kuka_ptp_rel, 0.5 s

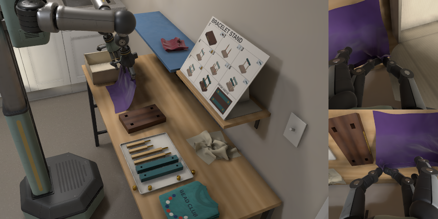R joints 88 23 -114 104 -65 -20 77, 511 -96 211, 22 -1 -98, -2 100 -2, 1, tips 0 -10 144, 23 77 145, 0 8 146, -23 77 145. L joints 85 26 -114 111 -69 -36 66, 504 130 207, 38 8 -92, 27 94 19, 0, tips 0 7 146, 23 -78 145, 0 -10 148, -23 -80 145. Torso joints 939. Base. Camera 81 -1495 1113, 33 72 -61, 92 -39 3

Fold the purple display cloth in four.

R: PTP_REL {A1 -4.15, A2 -1.62, A3 -1.77, A4 -6.02, A5 4.95, A6 -3.51, A7 -4.65}
R: GRIP(0.0)
L: PTP_REL {A1 -4.85, A2 -1.34, A3 -3.23, A4 -4.04, A5 7.22, A6 -9.63, A7 -3.55}
